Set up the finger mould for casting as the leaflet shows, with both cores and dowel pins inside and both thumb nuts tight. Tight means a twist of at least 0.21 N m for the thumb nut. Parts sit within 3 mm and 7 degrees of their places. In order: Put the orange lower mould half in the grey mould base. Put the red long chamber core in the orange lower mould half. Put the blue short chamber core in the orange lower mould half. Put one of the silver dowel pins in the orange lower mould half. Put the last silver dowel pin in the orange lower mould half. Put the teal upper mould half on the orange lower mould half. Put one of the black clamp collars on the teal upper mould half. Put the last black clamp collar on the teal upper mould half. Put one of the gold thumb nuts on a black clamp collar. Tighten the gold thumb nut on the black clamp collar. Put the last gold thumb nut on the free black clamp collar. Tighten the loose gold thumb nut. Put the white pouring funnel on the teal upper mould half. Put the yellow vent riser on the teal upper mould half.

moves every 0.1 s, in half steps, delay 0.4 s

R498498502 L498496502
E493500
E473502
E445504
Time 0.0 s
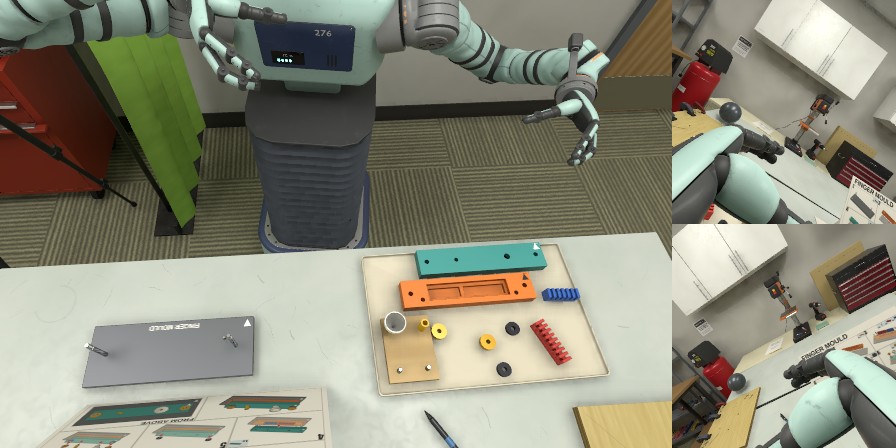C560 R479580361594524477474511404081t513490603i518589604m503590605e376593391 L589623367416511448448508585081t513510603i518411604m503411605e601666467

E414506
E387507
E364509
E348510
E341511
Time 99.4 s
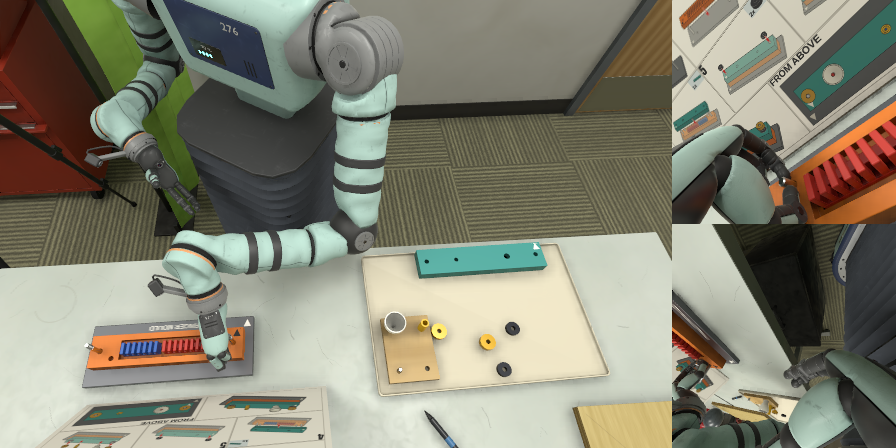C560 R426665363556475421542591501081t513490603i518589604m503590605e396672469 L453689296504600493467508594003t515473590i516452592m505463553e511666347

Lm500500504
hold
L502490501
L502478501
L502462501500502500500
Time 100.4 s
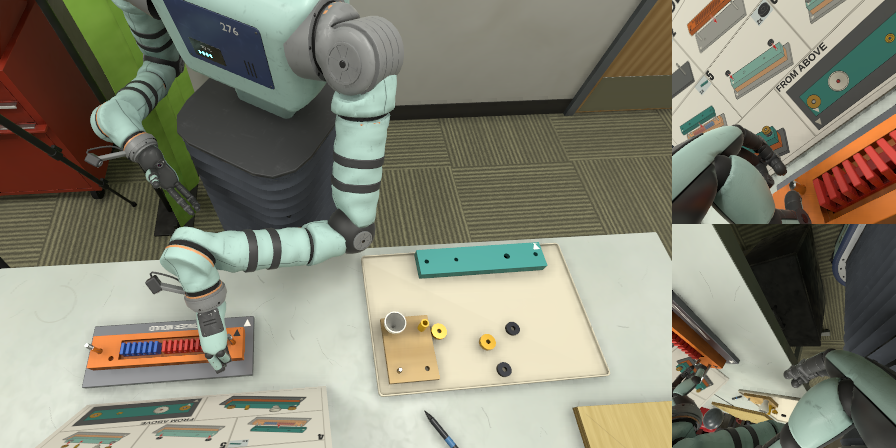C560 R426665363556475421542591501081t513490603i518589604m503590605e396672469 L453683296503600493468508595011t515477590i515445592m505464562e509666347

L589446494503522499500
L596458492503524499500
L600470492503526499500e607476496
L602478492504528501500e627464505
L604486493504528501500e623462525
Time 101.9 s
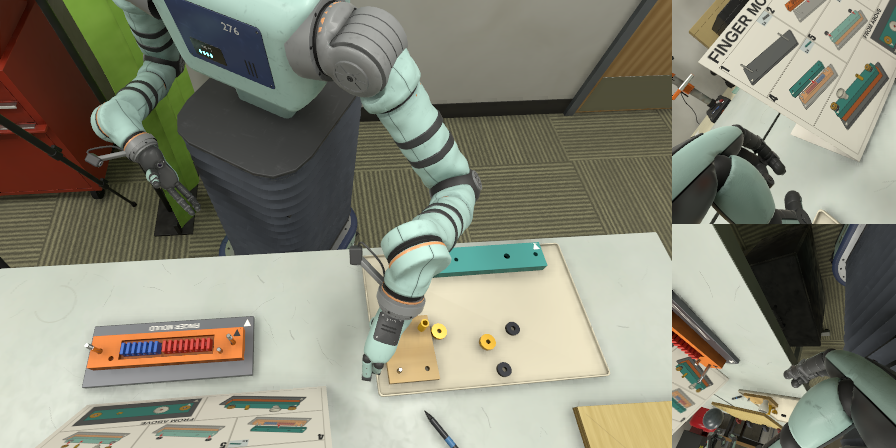C560 R426665363556476421542591501081t513490603i518589604m503590605e396672469 L522664289500600499532501595011t515477590i514443592m505464562e560656369

L506536502
L499522502
L499508502
hold
hold
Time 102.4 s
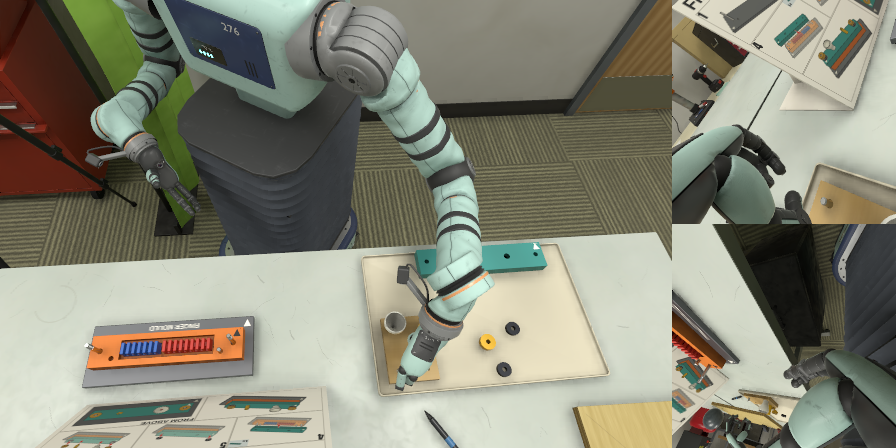C560 R426665363556476421542591501081t513490603i518589604m503590605e396672469 L533680288500600500542500591011t515477590i514443592m505464562e558660376

hold
hold
hold
L497494503
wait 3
L499514502e486510504
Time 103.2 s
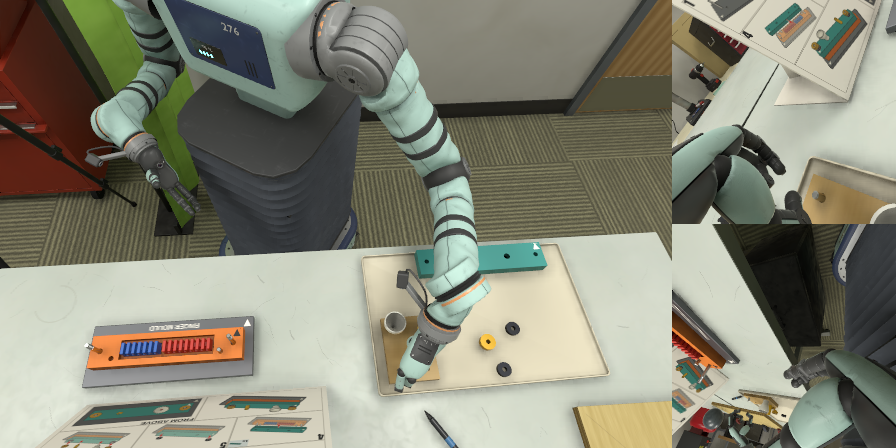C560 R426665363556476421542591501081t513490603i518589604m503590605e396672469 L533682288500600500542500591011t515477590i514443592m505464562e557660376

L499532502
L499536502
L499532502
L499526504
L501520504
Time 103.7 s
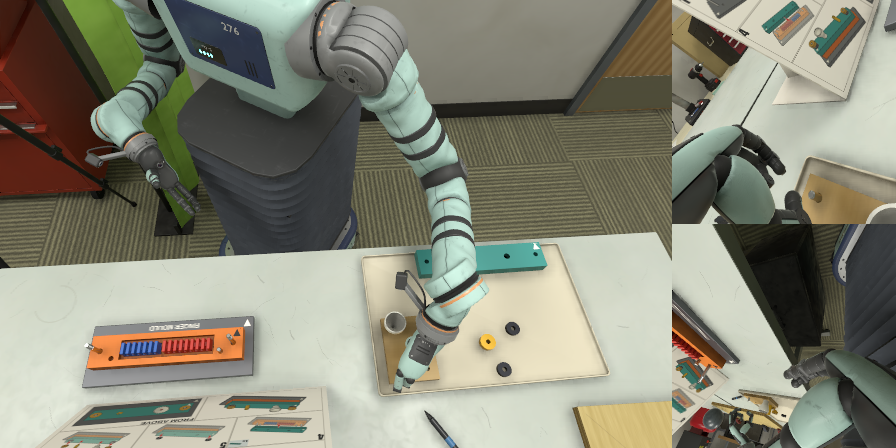C560 R426665363556476421542591501081t513490603i518589604m503590605e396672469 L533686288500600500542500591011t515477590i514443592m505464562e555662377

L499514502
L499510502
hold
hold
Lt500498500i501503500
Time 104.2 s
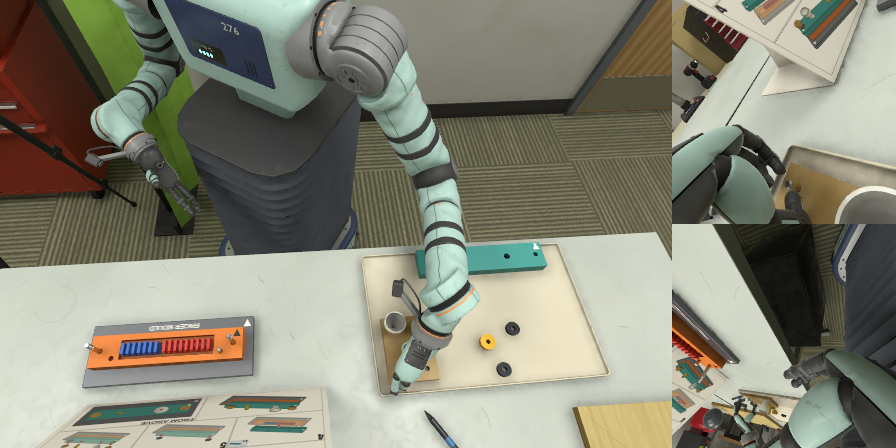C560 R426665363556476421542591501081t513490603i518589604m503590605e396672469 L533694288500600500542500591011t515477590i514443592m505464562e552664379

Lt500495500i501505500
Li501505500
Li500505500
Li500505500
Lt500499500i501505500
Lt500499500i501505500
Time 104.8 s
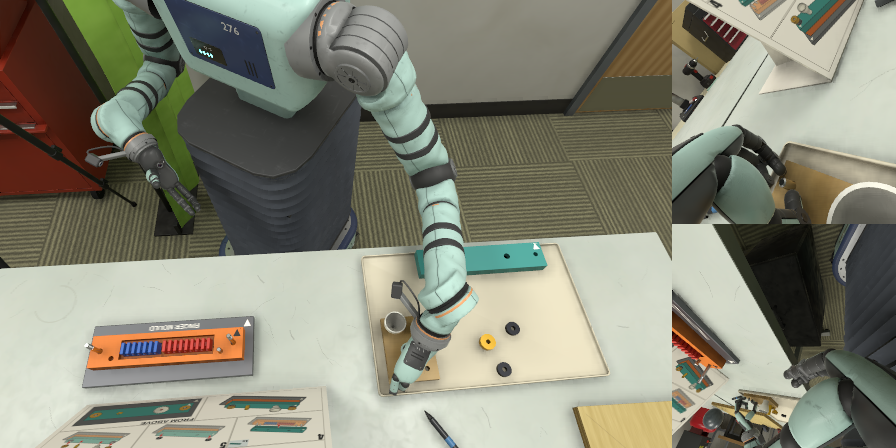C560 R426665363556476421542591501081t513490603i518589604m503590605e396672469 L533694288500600500542500591007t515475590i515447592m505464562e552664379

Lt500498500i501505500
Lt500497500i500505499
Lt500499499i500502498
Lt500497498i500503497m500500498
Lt501496497i501503497m500500497
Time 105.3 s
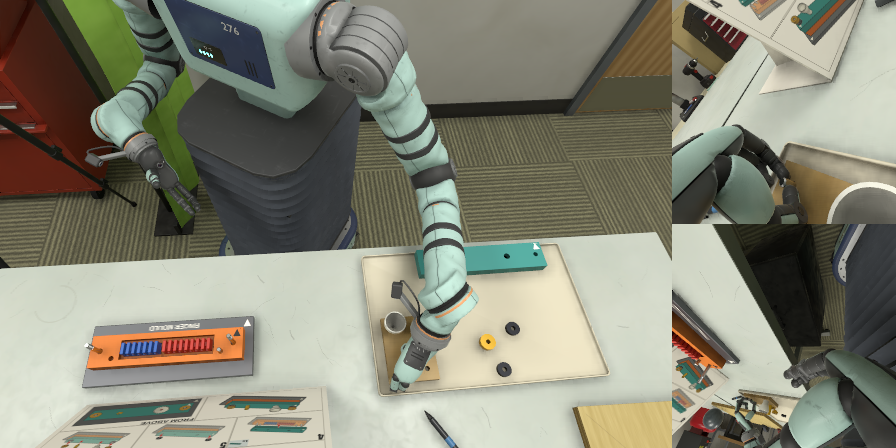C560 R426665363556476421542591501081t513490603i518589604m503590605e396672469 L533694288500600500542500591001t515472590i516453592m505464562e552664379

Lt501495498i501504498
L499492502m500500497
L499486502t500496499m500500497
L499482502
L499480502m500500497
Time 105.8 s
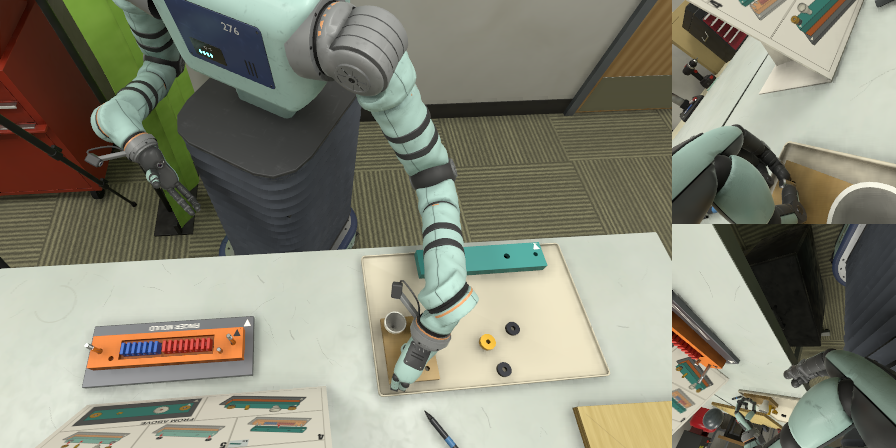C560 R426665363556476421542591501081t513490603i518589604m503590605e396672469 L533694288500600500542500591000t515471590i516455591m505464560e552664379

L499478502e501500496
L499476502
L499476502m500500498
L501476503
L499476504
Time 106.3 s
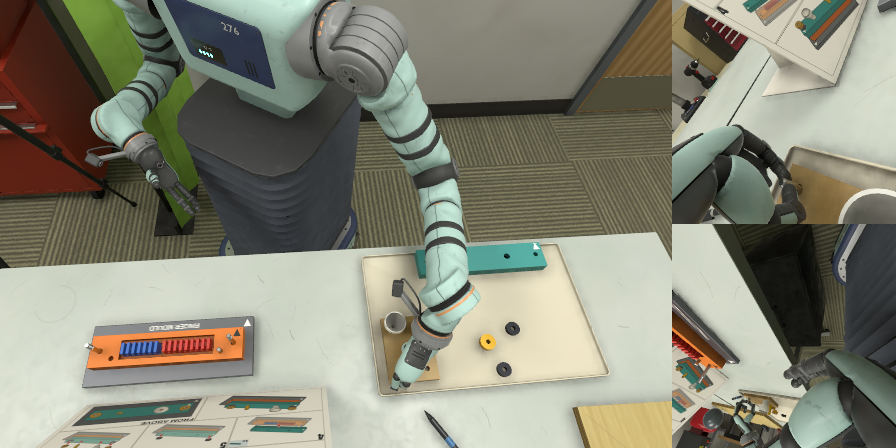C560 R426665363556475421542591501081t513490603i518589604m503590605e396672469 L533691288500600500542500591000t515471590i516455592m505464556e553664378

L499476504
L499484502m500499499
L499492502
hold
hold
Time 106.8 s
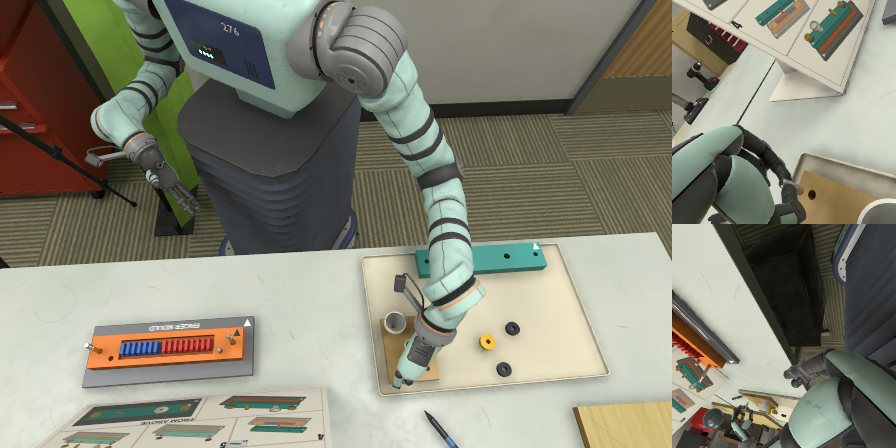C560 R426665363556476421542591501081t513490603i518589604m503590605e396672469 L533686288500600500542500591000t515471590i516455592m505464554e555662377

L491476501
L478458503498498499500
L453456503497494501500
L429458503499494502500e482506473
L411464506500494500500e470512464
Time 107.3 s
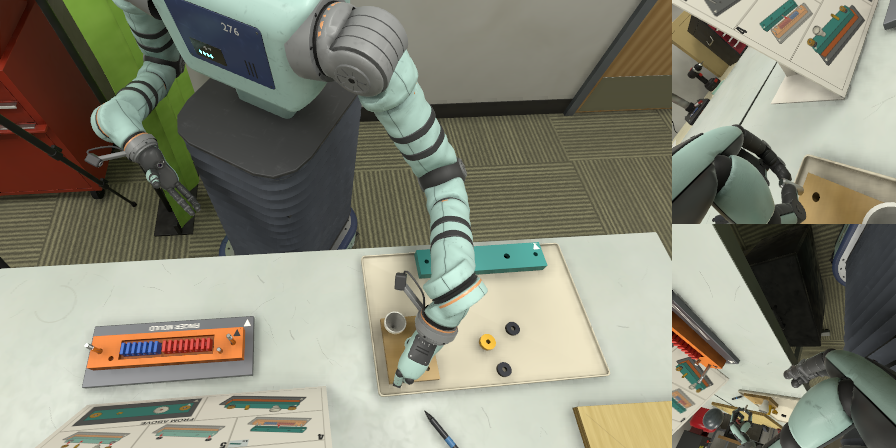C560 R426665363556476421542591501081t513490603i518589604m503590605e396672469 L532683288500600500542500591000t515471590i516455592m505463553e556661376

L401470505500492500500e463514460
L398476503498490499500e455516457
L397480505497490501500e445516458
L397482505499490502500e434518459
L397486505498488499500
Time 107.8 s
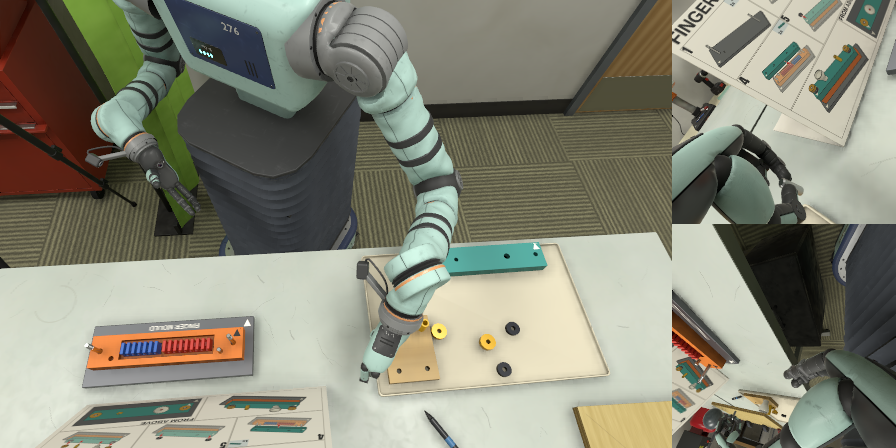C560 R426665363556476421542591501081t513490603i518589604m503590605e396672469 L512673289500600499536501593000t515471590i516455592m505463553e551663368

L397488505498488499500
L397490505497488501500
L396492507497486501500
L396494507497486501500
L397496505498486499500
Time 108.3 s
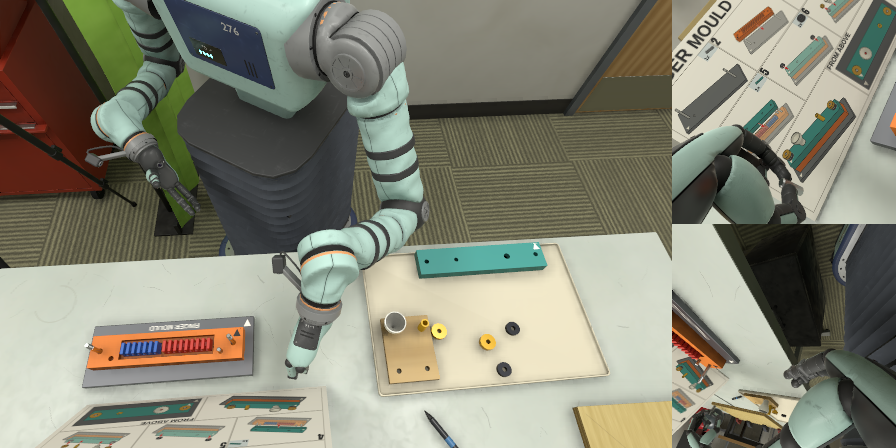C560 R426665363556476421542591501081t513490603i518589604m503590605e396672469 L484670290501600498525502597000t515471590i516455592m505463553e532668357

L397498505498486499500e415492482
L397500505497486501500e437480468
L397502505497488501500e450470455
L399504504498488499500e454462449
L399508504497490501500e449458451
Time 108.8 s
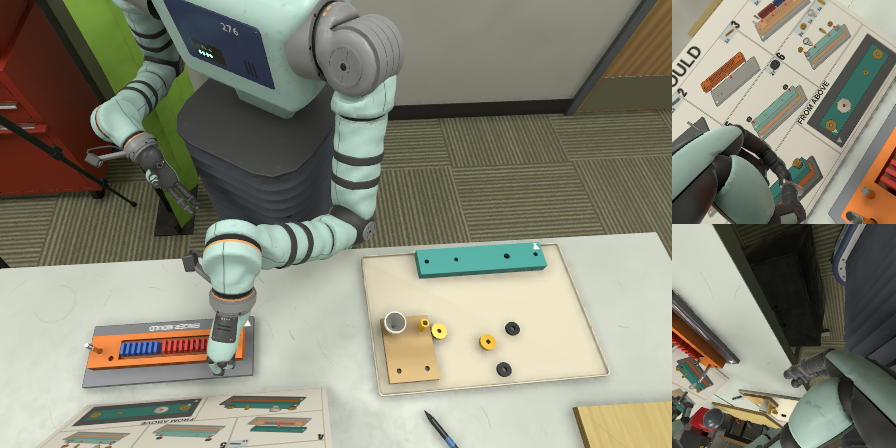C560 R426665363556475421542591501081t513490603i518589604m503590605e396672469 L455669291502600496511504599000t515471590i516455592m505463553e506668352

L401512505497490501500e438460466
L401514505499490502500e427462484
L406518504499492502500e427462492
L416524503499494502500e436462495
L435530503499496502500e450468498
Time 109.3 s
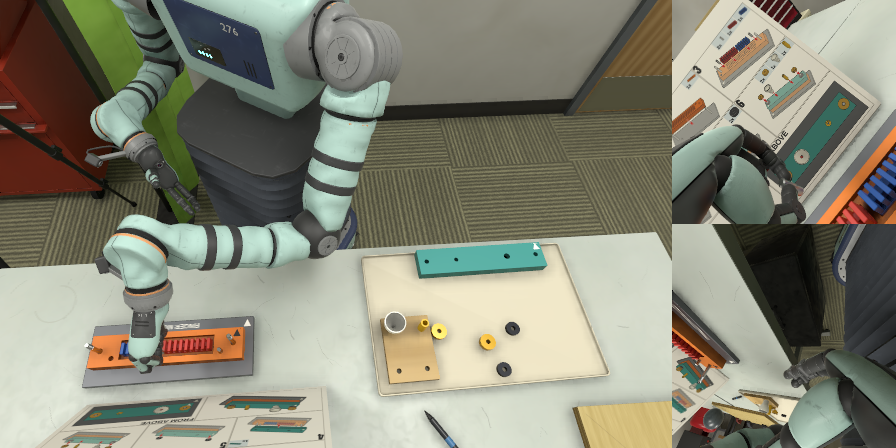C560 R426665363556475421542591501081t513490603i518589604m503590605e396672469 L426672292503600494500506600000t515471590i516455592m505463553e490658341

L455534502499496502500e465476499
L477534501
L494530500
L502516501
L504504501501500503500
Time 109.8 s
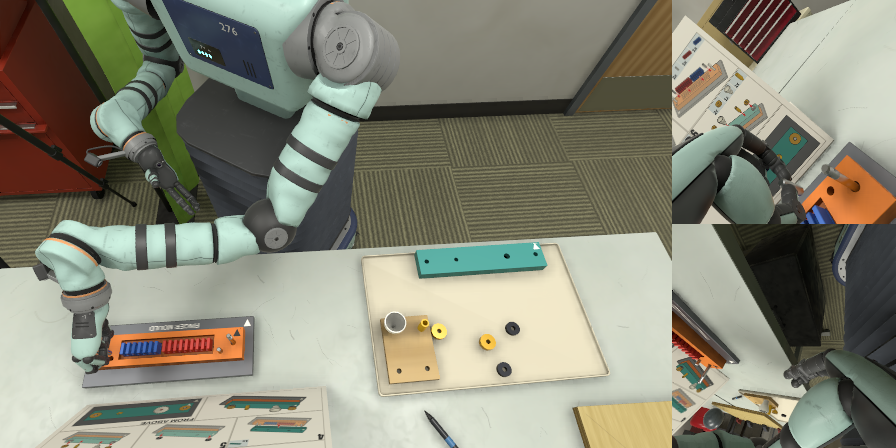C560 R425665363556475421542591501081t513490603i518589604m503590605e396672469 L405680292504600493493507600000t515471590i516455592m505463553e473649340

hold
Lt501496498i500505498m500499500
hold
hold
hold
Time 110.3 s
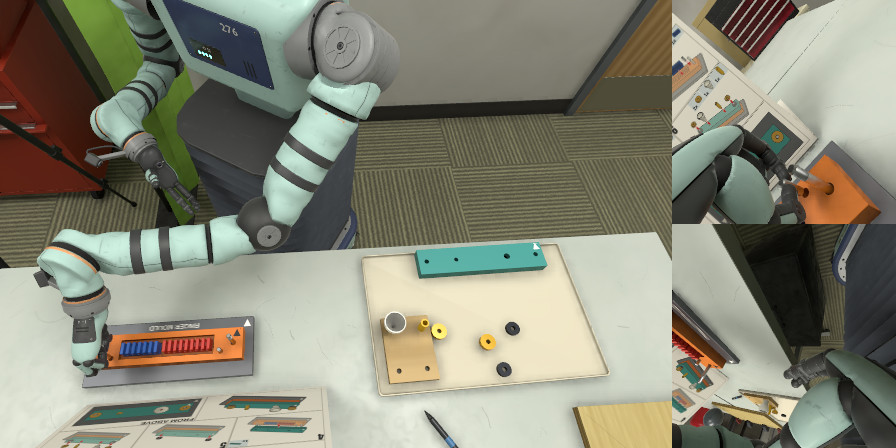C560 R425665363556475421542591501081t513490603i518589604m503590605e396672469 L404684292503600494493507600000t515471590i516455592m505463553e473649340

L504498501
hold
hold
hold
L503500499498500499500
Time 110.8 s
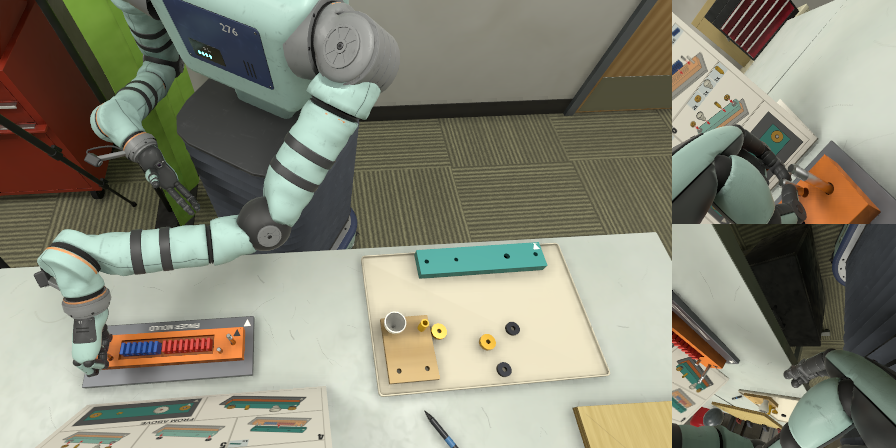C560 R425665363556475421542591501081t513490603i518589604m503590605e396672469 L404684292503600494493506600000t515471590i516455592m505462553e473649340

L503502499496500501500
L502502501
L502502501
L502502501
L502500501
L502500501
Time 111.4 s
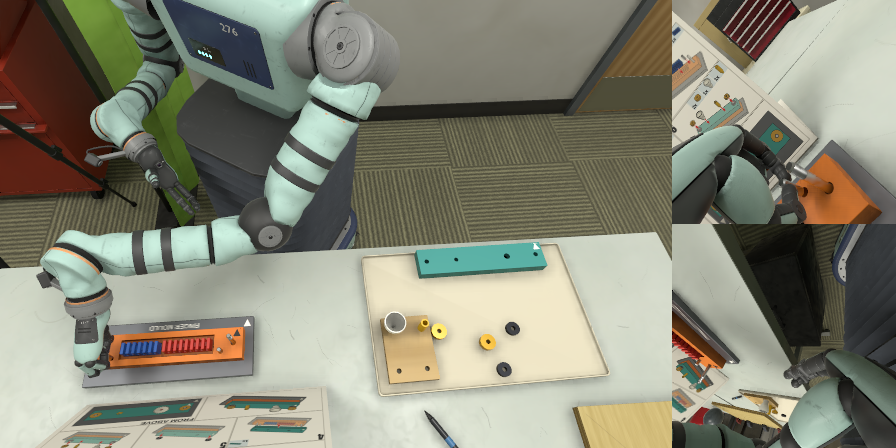C560 R425665363556475421542591501081t513490603i518589604m503590605e396672469 L404685292503600492493508599000t515471590i516455592m505462553e473649340

L502502501
hold
hold
hold
L504500501
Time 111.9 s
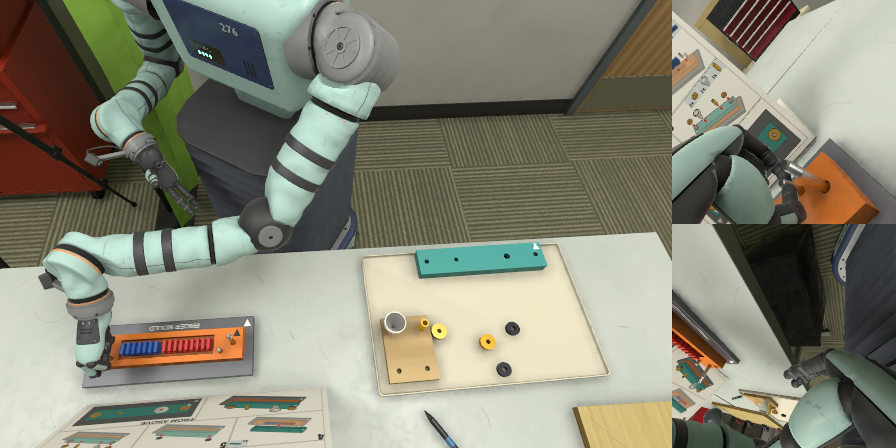C560 R425665363556475421542591501081t513490603i518589604m503590605e396672469 L404687292503600492493508599000t515471590i516455592m505462553e473650340

L504502501
L502504501
L502504501
L501502503
L501502503
hold
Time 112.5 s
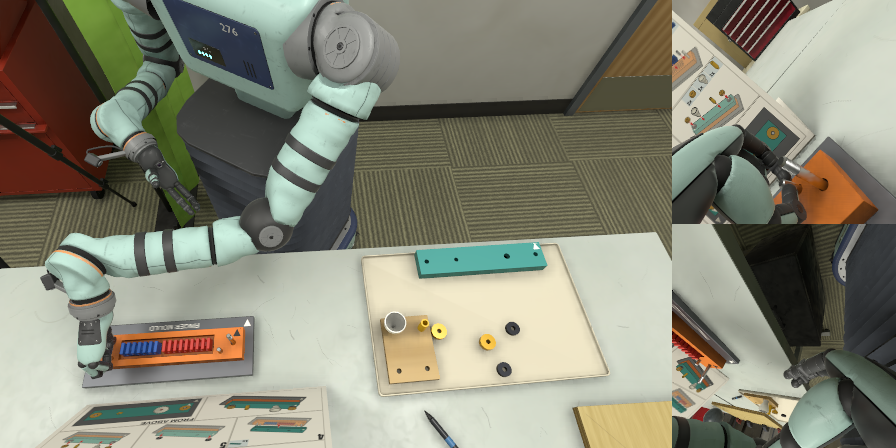C560 R425665363556475421542591501081t513490603i518589604m503590605e396672469 L404688292503600492493508599000t515471590i516455592m505462553e474650341

hold
Lt501497499i501504498
Lt500499500i500501500
Lt500501500i500499500
Lt500502500
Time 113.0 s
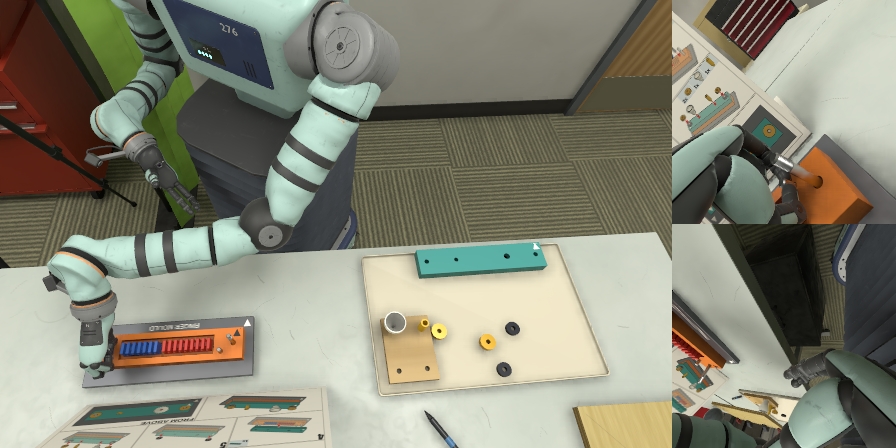C560 R425665363556475421542591501081t513490603i518589604m503590605e396672469 L404689292503600492493508599000t515471590i516455592m505462553e474650341

Lt500502500i500498500
Lt500503500i500497500
Lt500506501i499492500m500501501
Lt500506500i499491499m500501504
Lt500503500m500500505
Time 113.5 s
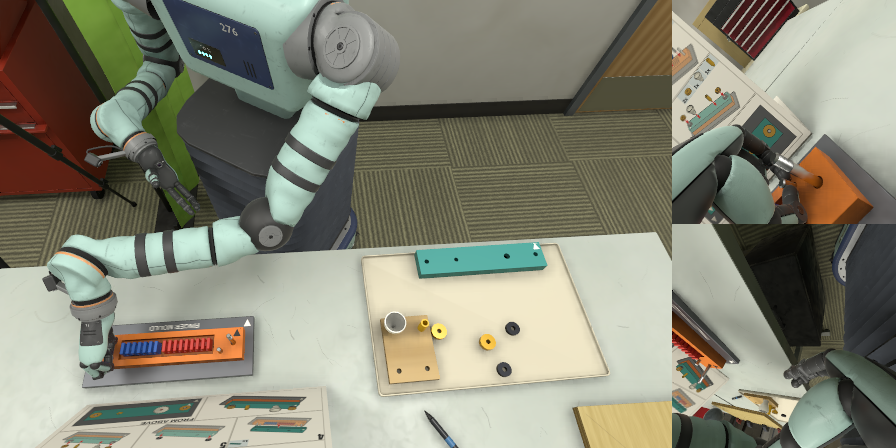C560 R425665363556475421542591501081t513490603i518589604m503590605e396672469 L404689292503600492493508599003t515473590i516453592m505462553e474650341

Lt499500500m500500505
L502496501i500499500m500500505
Lm500501504
L502494501m500501503
L502484501
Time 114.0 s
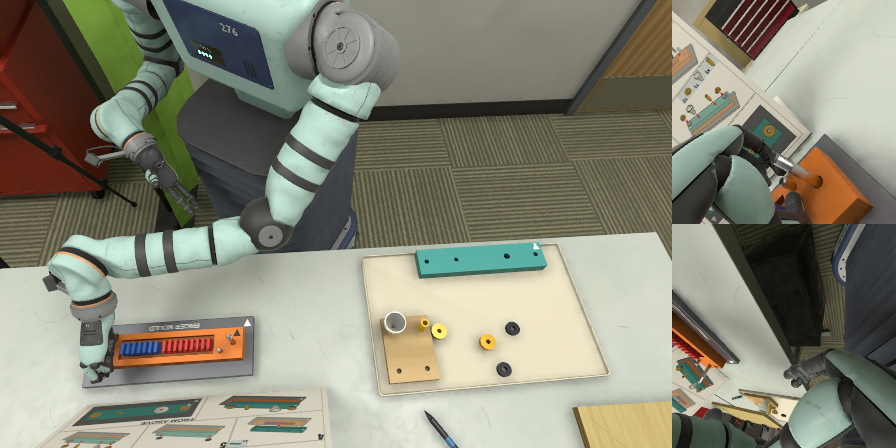C560 R425665363556475421542591501081t513490603i518589604m503590605e396672469 L404689292503600492493508599012t515478590i515444591m505462557e474650341

L504470501m500500501
L517456499499500502500
L535446497501500504500
L561450493500500506500e553524493
L585458491499500508500e575530490
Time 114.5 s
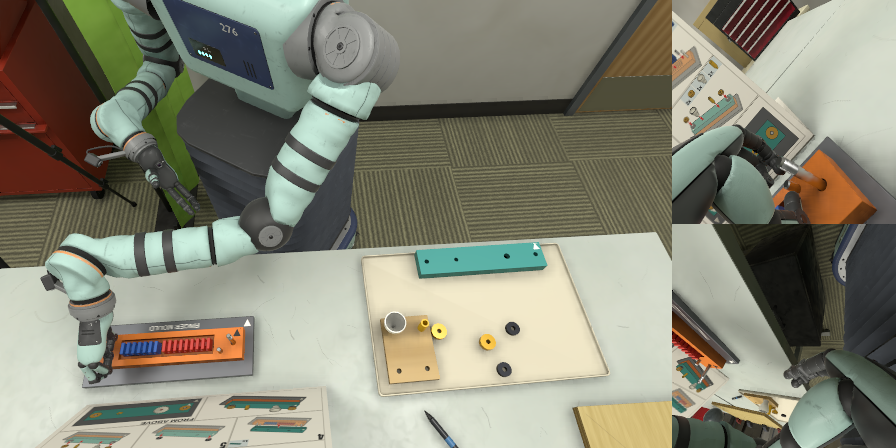C560 R425665363556475421542591501081t513490603i518589604m503590605e396672469 L404686292503600492493508599011t514477591i515444592m505464562e474650341

L601466490499500510500e587530492
L604472491501500511500e590528497
L606478494501500509500e589524505
L606482494501500509500e592522510
L607482496501500511500e595516513
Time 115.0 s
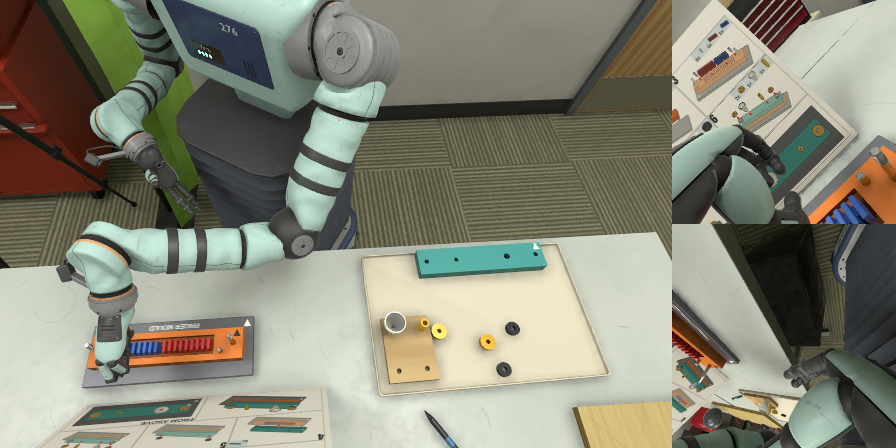C560 R425665363556475421542591501081t513490603i518589604m503590605e396672469 L422674289495599491493508599011t514477591i515444592m505463562e490657339

L608486501500500513500e599512519
L609486503500500513500e604506525
L608488505499500515500e607498532
L607490509501500515500e610492542
L608492511501500515500e610486550
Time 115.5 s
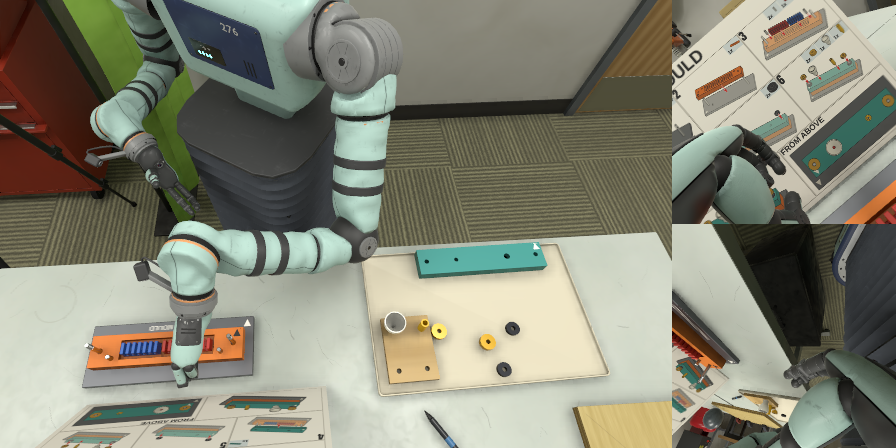C560 R426665363556475421542591501081t513490603i518589604m503590605e396672469 L451669288483598492492507599011t514477591i515444592m505463562e517662342

L607492515501500517500e608480562
L605492521500500519500
L604492525500500519500
L603494526501500517500
L602496530501500517500
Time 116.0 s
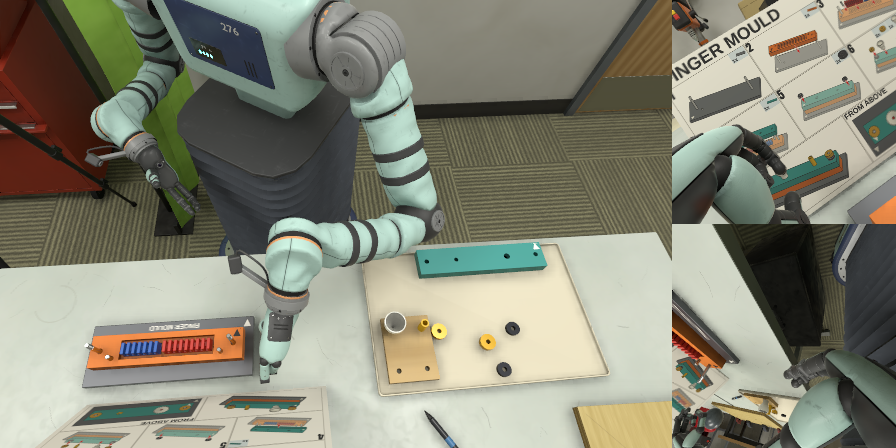C560 R426665363556475421542591501081t513490603i518589604m503590605e396672469 L480667290468595492492506600011t514477591i515444592m505463562e547660355

L600498534500500519500
L599500538500500519500e537472608
L598500542500500519500e526470604
L597500545501500517500e519466599
L595500549501500517500
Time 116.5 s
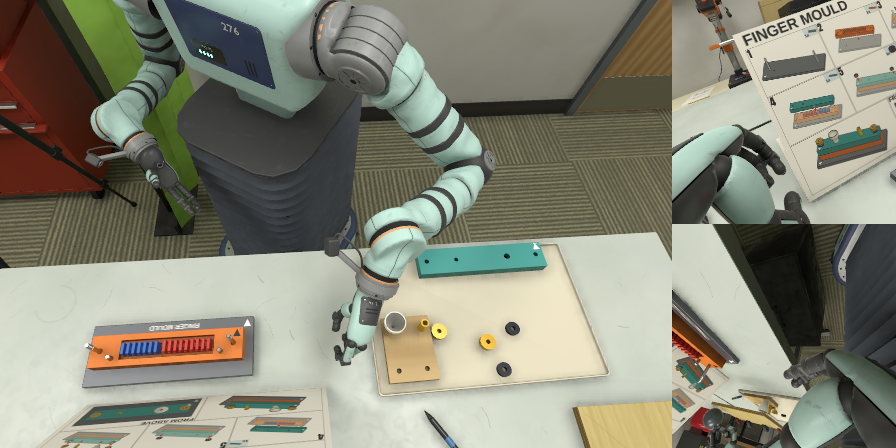C560 R426665363556475421542591501081t513490603i518589604m503590605e396672469 L508665297452587493492504600011t514477591i515444592m505463562e569651381

L592502552499498516500
L590504554499498516500e494476574
L588504557501500515500e489482564
L586506559502502513500e486486552
L583508560500502513500
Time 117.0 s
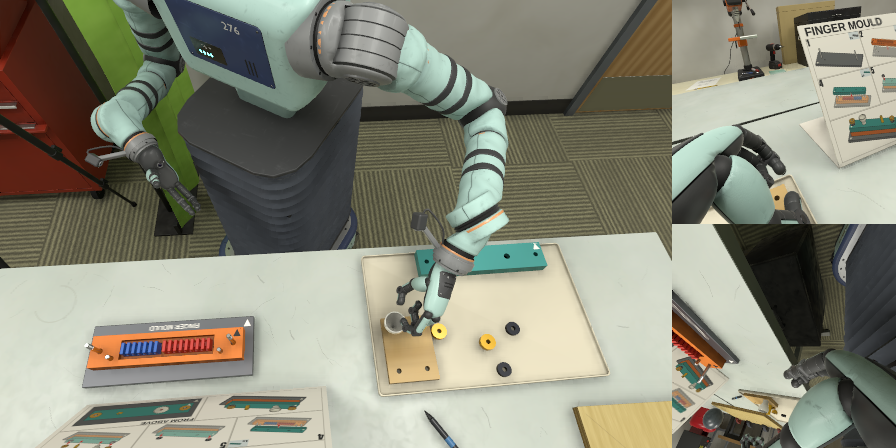C560 R426665363556475421542591501081t513490603i518589604m503590605e396671469 L534666310438578492491503600011t514477591i515444592m505463562e574641408

L580508563500502513500
L579510565500502513500
L577514566501500511500
L573518565503500510500
L564520560503502510500
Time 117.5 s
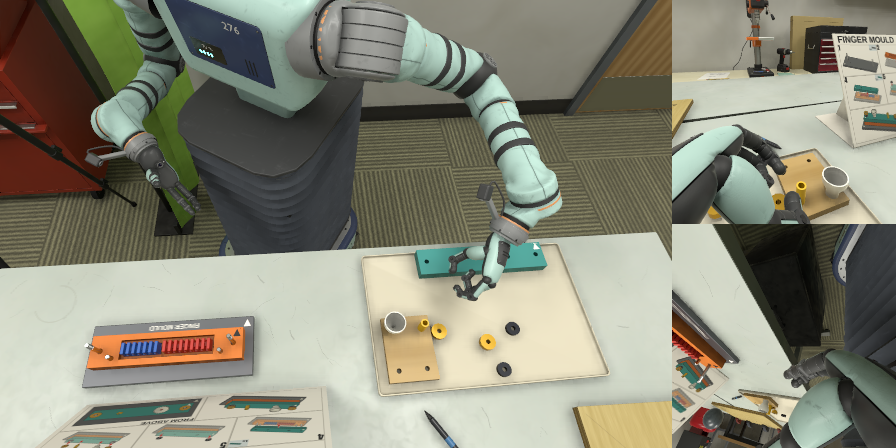C560 R426665363556475421542591501081t513490603i518589604m503590605e396671469 L559667326428569492491502600011t514477591i515444592m505463562e570637423

L553524550502502507500
L542526539501502504500e497516490
L525528525501502504500e494522487
L509528511e496518486
L501516504502502501500
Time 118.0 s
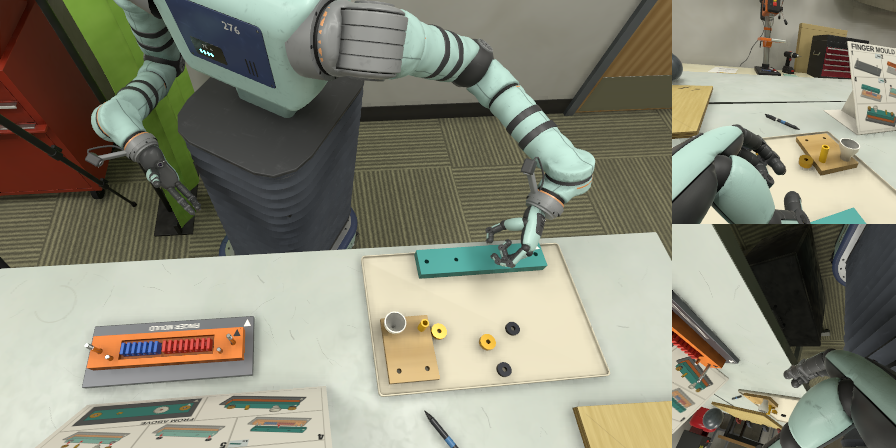C560 R426665363556475421542591501081t513490603i518589604m503590605e396671469 L578672342422562492490501600011t514477591i515444592m505463562e569635427

hold
hold
hold
hold
hold
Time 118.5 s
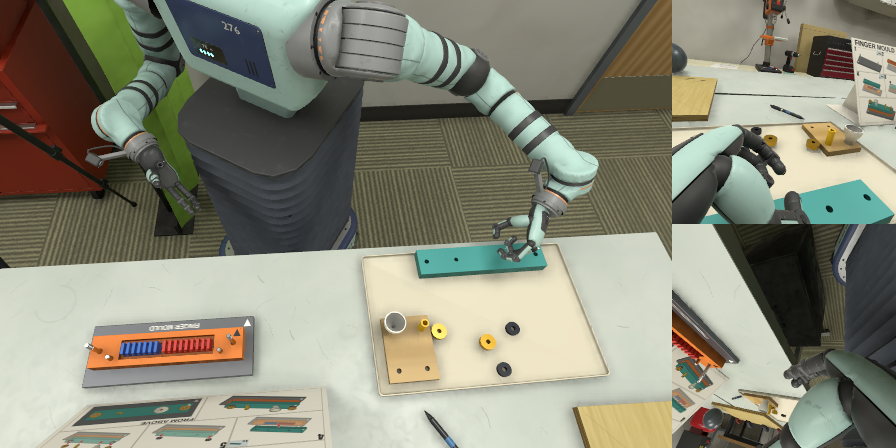C560 R426665363556475421541591501081t513490603i518589604m503590605e396671469 L582678346420560493491501600011t514477591i515444592m505463562e568638424

L496496499
hold
L496498501
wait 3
Lt501502503i499497505m500500504
Lt501511511i499487512m499499518
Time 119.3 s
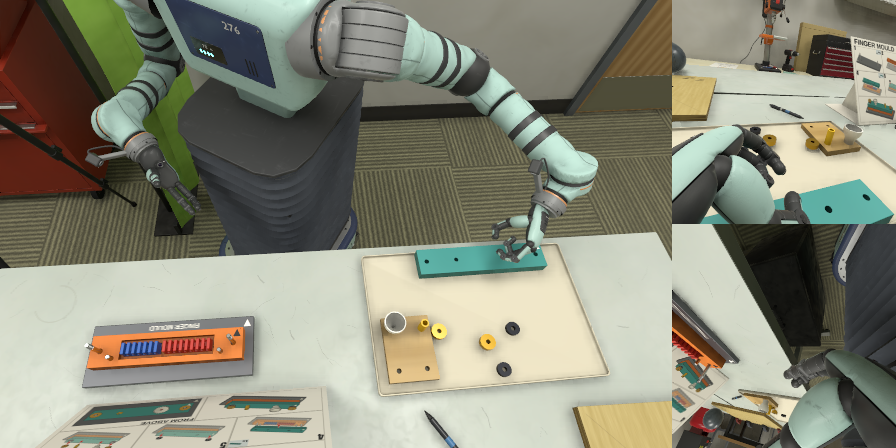C560 R426665363556475421542591501081t513490603i518589604m503590605e396671469 L581678346420560493491501600011t514477591i515444592m505463562e568639425

Lt500522514i501475513m498481536
Lt499526510i502474508m498454538
Lt499522503i504480501m499454525
Lt499513500m500465509
Lt499507498m500482500
Lt499504499
hold
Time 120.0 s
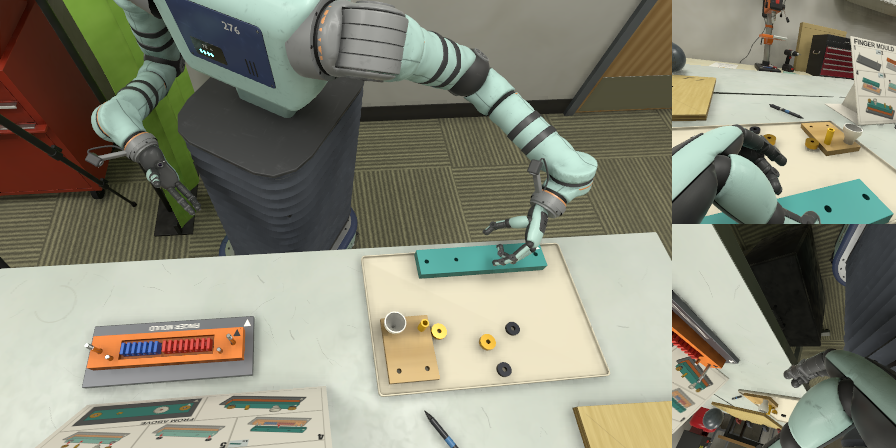C560 R426665363556475421542591501081t513490603i518589604m503590605e396671469 L581678346420560493491501600061t514500605i515417605m503437603e568639425

hold
L498510499t500492501i500503501m500503500
L498526499502500501500t500489501i500508501m500505500
L498532499t500492501i500510501m500506500
L498530499t500496500i500505500m500505500
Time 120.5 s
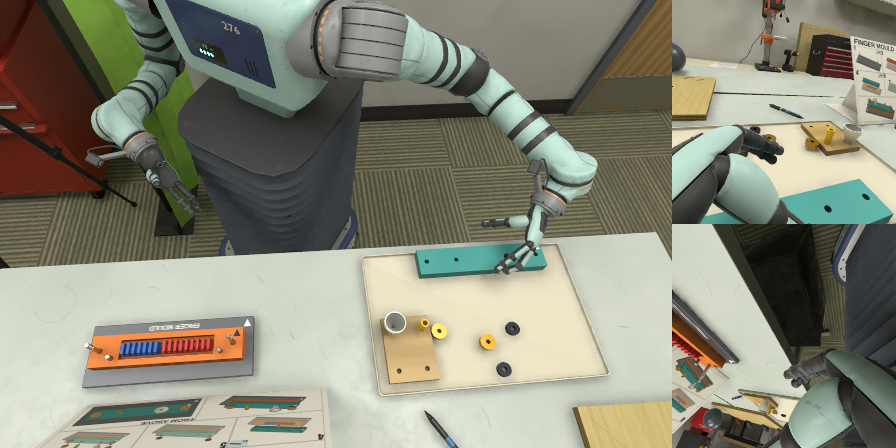C560 R426665363556475421542591501081t513490603i518589604m503590605e396671469 L581678346420560493491500600081t513511603i517411604m503411605e568639425

L499528502i500503500m500505500
L497528501t500496500m500501500
L498522499t500499500m500503500
L499514497
L499508496t500501500
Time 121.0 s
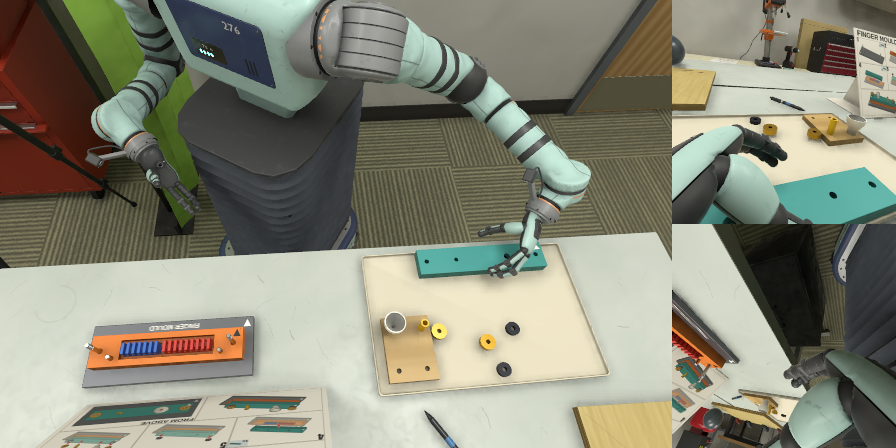C560 R426665363556475421541591501081t513490603i518589604m503590605e396671469 L581686345420560493492500600070t513501604i517420605m503417605e567643421

L500504494
L499500489
L498498487
L499496485
L501496485
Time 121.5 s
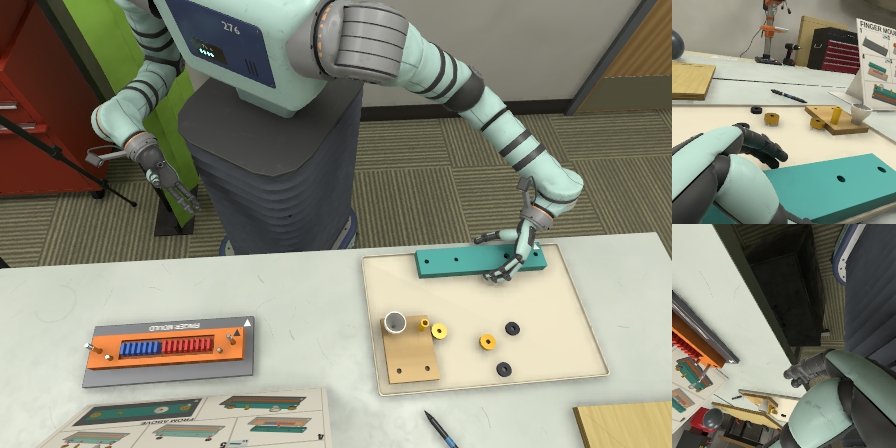C560 R426665363556475421542591501081t513490603i518589604m503590605e396671469 L582691345420560493491500600067t513500604i517421605m503421605e567645419

L500496487
L500496487
hold
L498498499t499498501
L499502504
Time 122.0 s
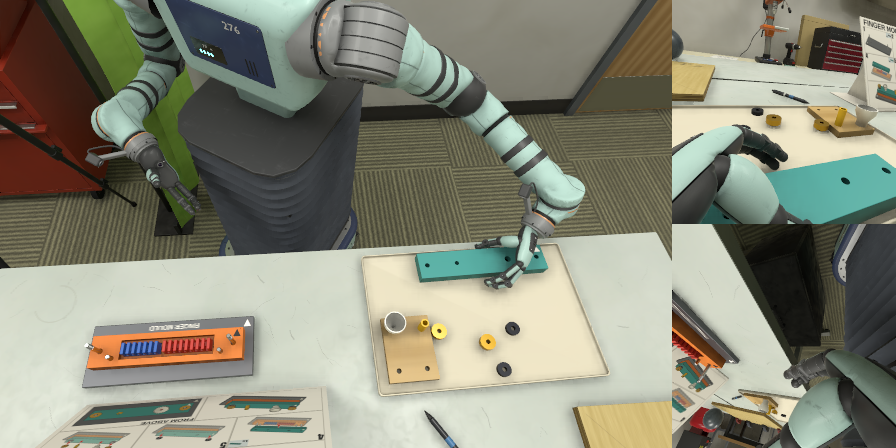C560 R426665363556475421542591501081t513490603i518589604m503590605e396671469 L582692341420560493492500600068t513501604i517421605m503421605e568645416

L497504508
L497502508t500499500
L498500506
Lt500501499
hold
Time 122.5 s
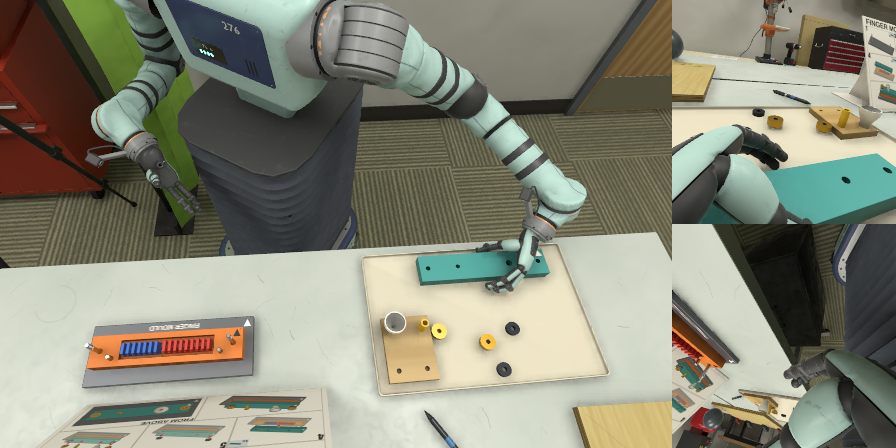C560 R426665363556475421542591501081t513490603i518589604m503590605e396671469 L582692340420560493491500600067t512500605i517421605m503421605e567646415

Lt500499500i500502500m500503500
Lt500495500i500504500m500505500
Lt500494500m500505500
Li501504500m500505500
Lt500495500i501504500m500505500
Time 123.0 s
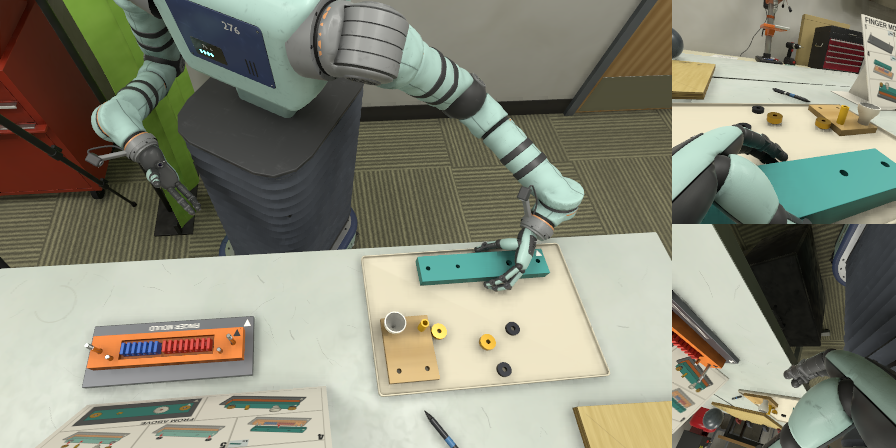C560 R426665363556475421542591501081t513490603i518589604m503590605e396671469 L582693341420560493491500600066t512500604i517422605m503421605e567646416

Lt501500500i500504500m500505500
L500498500t500501500i500504500m500505500
Li500505500m500499500
Lm500499500
Lt500494500i500502500m500502500
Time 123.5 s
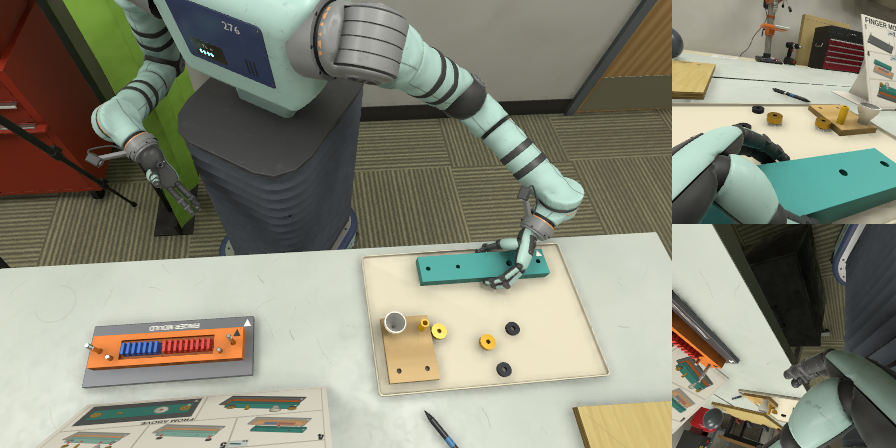C560 R426665363556475421542591501081t513490603i518589604m503590605e396671469 L582693341420560493491500600054t512495604i518428605m503428605e567646416

Lt501483499i499508499m500506499
L497496501t502473497i499515498m500509499
Lt502471495i499518497m500510498
L498490499t502470495i500519497m500511498
L498482499
L499468502
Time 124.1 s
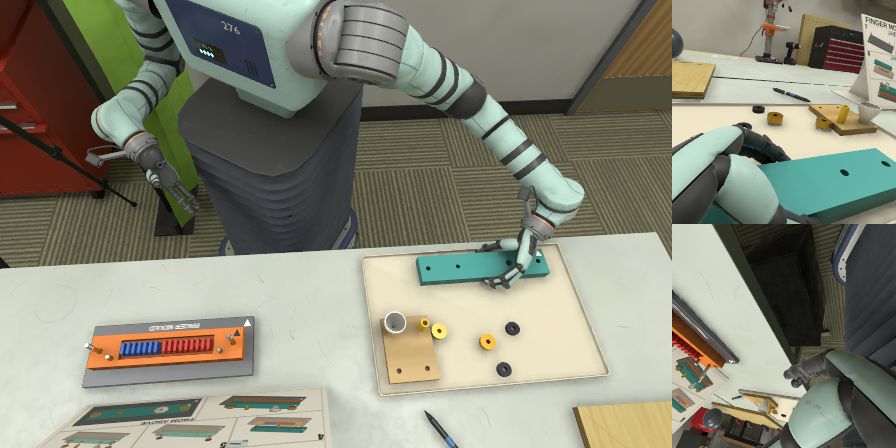C560 R426665363556475421542591501081t513490603i518589604m503590605e396671469 L582693341420560493491500600051t513494604i518431605m503430605e567646415

L499456502
L499450502
L497454501
L498472499
L500488500
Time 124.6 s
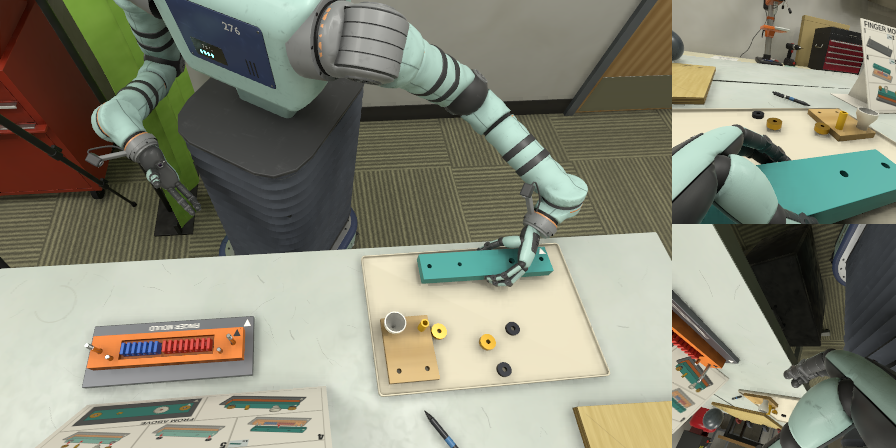C560 R426665363556475421541591501081t513490603i518589604m503590605e396671469 L582688341420560493491500600050t511493604i518431605m503430605e568643418

hold
hold
L486478497
L470462494
L446462486t505471495
